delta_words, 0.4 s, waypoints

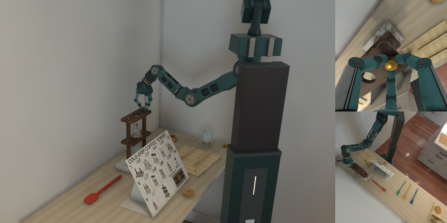R -114 763 2084, -1 100 0, 98 1 -19, 18, tips 0 -17 150, 14 8 150, -16 9 151. Base. Camera 1094, 1 35 94, 100 -3 0

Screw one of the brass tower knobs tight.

R up 1 near 1 ccw 8 open 1t500499500i501500500m499500500 B500500500
